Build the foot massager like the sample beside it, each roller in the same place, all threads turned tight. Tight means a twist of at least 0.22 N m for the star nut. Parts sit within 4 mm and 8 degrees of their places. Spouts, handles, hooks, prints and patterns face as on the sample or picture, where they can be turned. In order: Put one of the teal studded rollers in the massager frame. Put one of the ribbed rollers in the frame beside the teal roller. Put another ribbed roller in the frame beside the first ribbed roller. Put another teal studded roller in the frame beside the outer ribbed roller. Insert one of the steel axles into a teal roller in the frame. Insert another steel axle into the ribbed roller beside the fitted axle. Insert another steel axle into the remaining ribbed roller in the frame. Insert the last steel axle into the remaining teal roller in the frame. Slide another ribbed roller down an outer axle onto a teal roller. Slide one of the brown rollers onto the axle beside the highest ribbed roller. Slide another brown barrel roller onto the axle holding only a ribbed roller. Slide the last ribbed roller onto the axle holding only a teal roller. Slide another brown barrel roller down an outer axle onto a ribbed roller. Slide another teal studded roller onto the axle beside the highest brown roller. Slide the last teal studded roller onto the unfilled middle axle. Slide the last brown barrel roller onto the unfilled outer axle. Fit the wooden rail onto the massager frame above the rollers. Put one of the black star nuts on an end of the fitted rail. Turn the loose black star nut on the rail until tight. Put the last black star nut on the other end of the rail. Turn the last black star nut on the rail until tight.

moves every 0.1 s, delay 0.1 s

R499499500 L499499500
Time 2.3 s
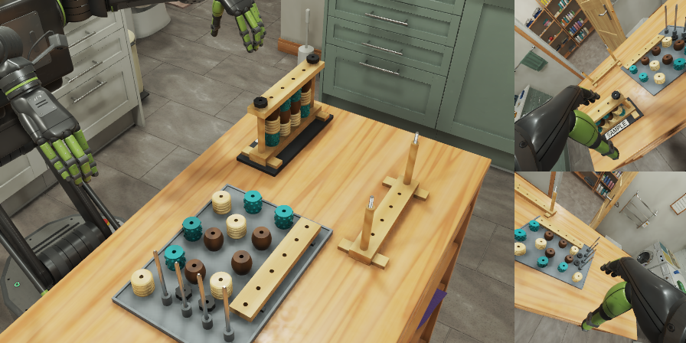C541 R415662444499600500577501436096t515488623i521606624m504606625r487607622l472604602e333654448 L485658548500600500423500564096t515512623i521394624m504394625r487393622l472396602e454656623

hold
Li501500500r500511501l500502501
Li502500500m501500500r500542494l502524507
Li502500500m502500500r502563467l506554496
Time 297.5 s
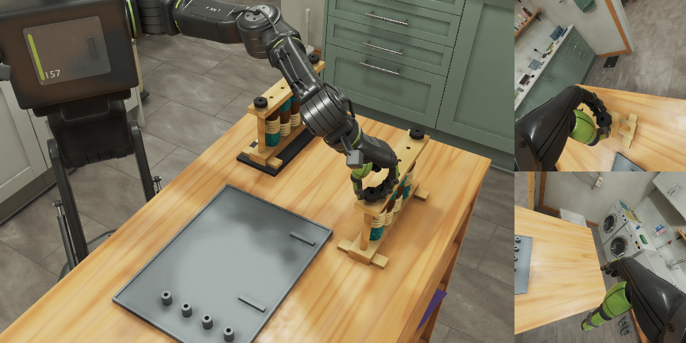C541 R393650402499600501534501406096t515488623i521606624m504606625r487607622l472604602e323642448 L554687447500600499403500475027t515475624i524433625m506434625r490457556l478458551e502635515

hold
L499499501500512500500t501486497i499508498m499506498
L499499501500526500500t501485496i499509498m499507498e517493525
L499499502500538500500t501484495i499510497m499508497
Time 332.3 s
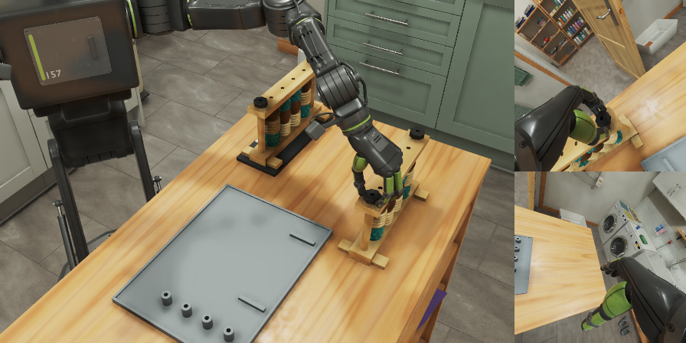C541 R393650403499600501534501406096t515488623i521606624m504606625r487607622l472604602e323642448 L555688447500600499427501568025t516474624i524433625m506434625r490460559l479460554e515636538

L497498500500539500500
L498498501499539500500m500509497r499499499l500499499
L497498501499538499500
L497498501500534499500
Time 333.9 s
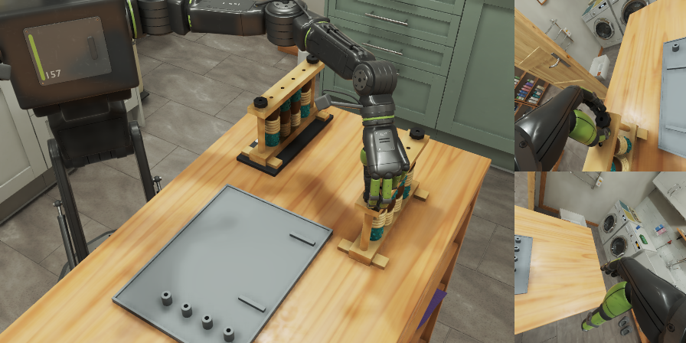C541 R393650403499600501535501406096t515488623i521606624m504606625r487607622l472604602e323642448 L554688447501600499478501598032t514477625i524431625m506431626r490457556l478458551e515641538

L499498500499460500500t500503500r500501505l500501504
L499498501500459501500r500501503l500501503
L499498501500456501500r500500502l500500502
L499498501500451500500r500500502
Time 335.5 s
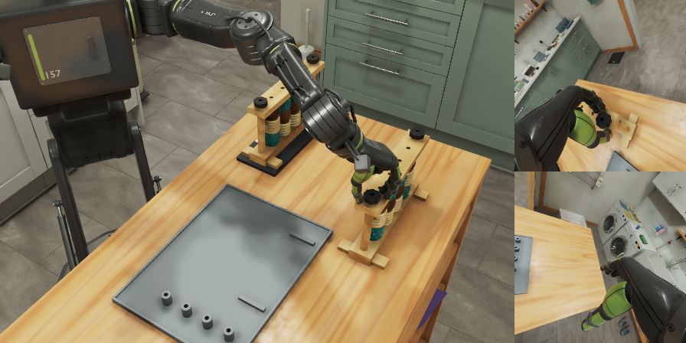C541 R393650402499600501534501406096t515488623i521606624m504606625r487607622l472604602e323642448 L555688447500600499406500466035t515478624i524428625m506428625r490460566l478461559e498637510

Lt500497500i500505500m500504500
Lt500496500i500505500m500504500
Li500505500m500505500
L498498502500501500500t499500500i500501500m500501500
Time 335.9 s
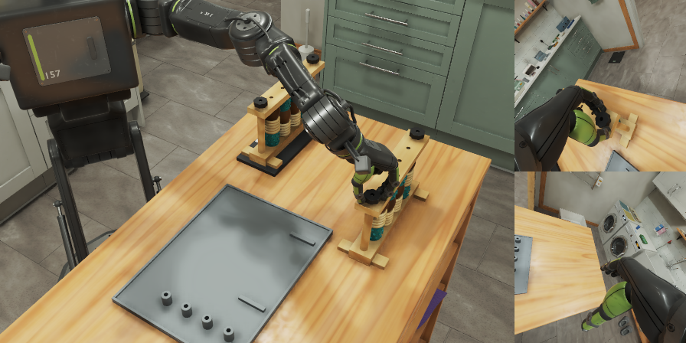C541 R393650402499600501534501406096t515488623i521606624m504606625r487607622l472604602e323642448 L555688447500600499406500466028t515476624i524433625m506432625r490460566l478461559e498637510

Lt500493498i499503499m500503499r500500499
L499499501500510500500t501486496i499506498m500505497r500500497l501500497
L499499502500522500500t501482496i498508498m499508497e519490525
L499498502500535500500t501484496r500500497
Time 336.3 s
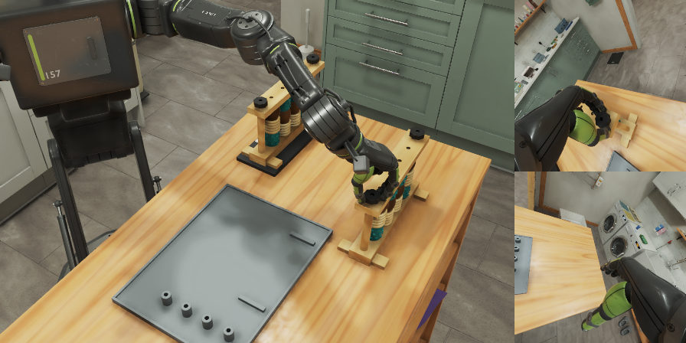C541 R393650402499600501534501406096t515488623i521606624m504606625r487607622l472604602e323642448 L555688447500600499404500471026t515475624i524434625m506433625r490460565l479461559e500636512

L499499502500546499500t501484496i499508498r500500497l500500498
L499499502500551499500t500484496l500500498e525500545
L499499502500552500500r500500497l500499498
L499499501500549500500
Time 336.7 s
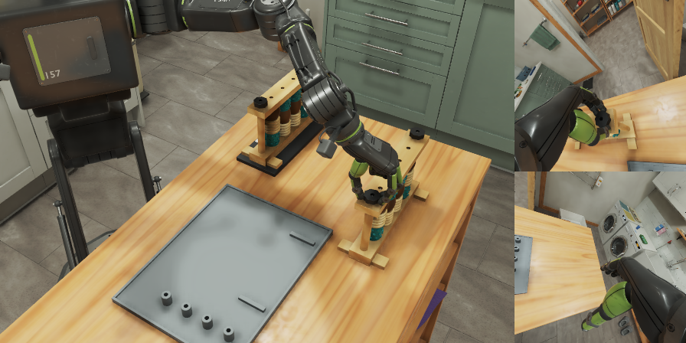C541 R393650403499600501534501406096t515488623i521606624m504606625r487607622l472604602e323642448 L554688447501600500405501532025t516474624i524434625m506433625r490460561l479460555e511633530

L499499501499544500500t499485496m500508497r500499497l500499498
L499499501499541500500e505511509
L499499501499540499500
L498499501500539499500t499485496r499499498l500499498
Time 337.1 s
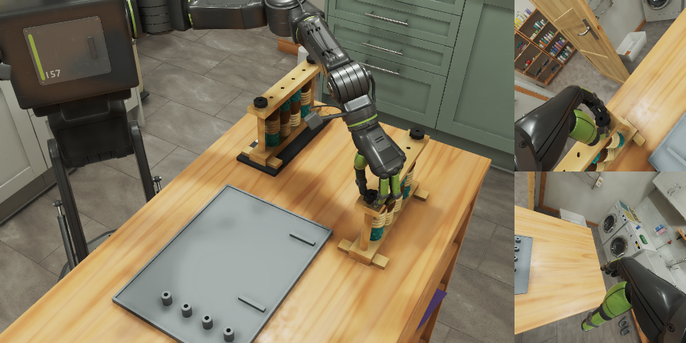C541 R393650403499600501534501406096t515488623i521606624m504606625r487607622l472604602e323642448 L554688447500600499452501588025t516473624i524434625m505433625r490459558l478459553e516638540

L498499501500538500500
L499499501500535500500
L498498501499527499500r500498499
L498498501499514499500
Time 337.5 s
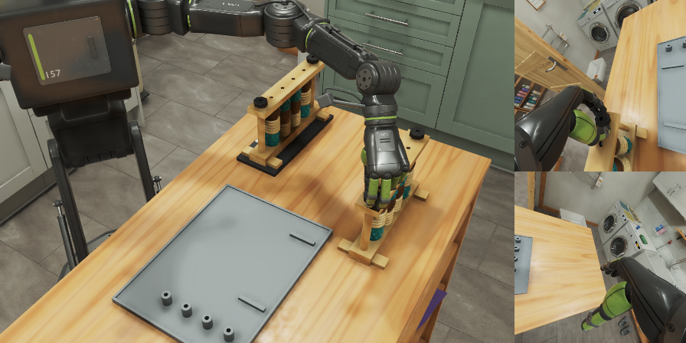C541 R393650403499600501534501406096t515488623i521606624m504606625r487607622l472604602e323642448 L554688447500600499502501600025t516474624i524434625m506434625r490458556l478458551e513643531

hold
hold
Lt499487497i499506498m500506498
L498498501500497499500t499495499i500502499m500503499
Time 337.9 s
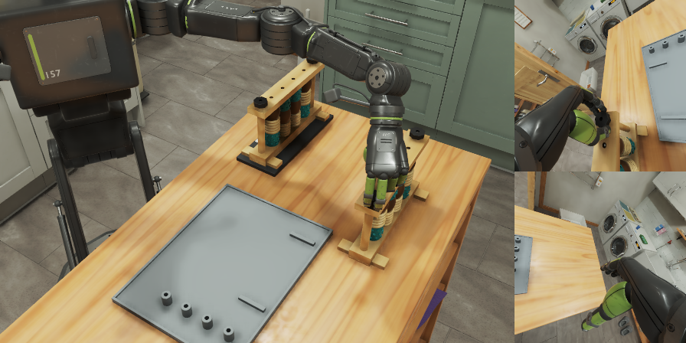C541 R393650403499600501534501406096t515488623i521606624m504606625r487607622l472604602e323642448 L554688447500600498509502600025t516474624i524435625m506434625r490457555l478458551e512643530

L498498500500487500500t500501500i500499500m500499500
L499498501500476500500t500503500i500497500m500497500e508492521
L499499501500468500500t501504500i500495500m500495500
L498499501500463500500t501507500i500490500m500491500r500501502l500501501
